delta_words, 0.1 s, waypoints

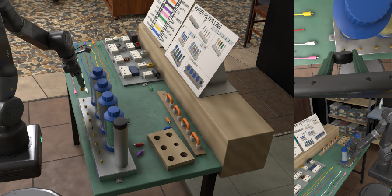R -277 824 1341, 28 95 9, 30 0 -95, 38. Base. Camera 957, 1 56 83, 100 -2 0

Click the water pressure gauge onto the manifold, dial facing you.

R down 30 tipleft 1 close 10 B500500500
